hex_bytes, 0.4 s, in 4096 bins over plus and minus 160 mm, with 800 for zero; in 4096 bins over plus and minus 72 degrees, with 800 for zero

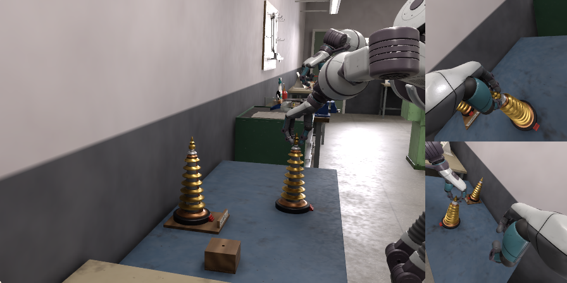R 461 132 1844, -3 100 -1, -95 -3 -31, 13, tips 24 35 133, 26 81 136, 9 54 93. L 336 319 1523, -3 100 0, 76 2 -65, 13, tips 22 -43 153, 34 -79 154, 9 -74 154. Base. Camera 603, 0 21 98, 100 -1 0

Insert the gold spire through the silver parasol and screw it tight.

800800800800800800E408008008008008008008008008007FA7F67FC7F7810AE5FFD80080080080381480180180D7FF800800800
